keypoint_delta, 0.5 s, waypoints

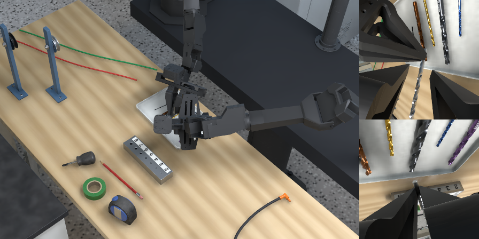R 19 1325 1121, -29 70 -65, 88 -7 -47, 4. L 30 1299 1084, -39 63 67, -1 73 -68, 23. Camera 1383, 3 77 64, 100 -3 0

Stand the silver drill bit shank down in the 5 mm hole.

R500500500505500498497501502 L474510505501498502501505497
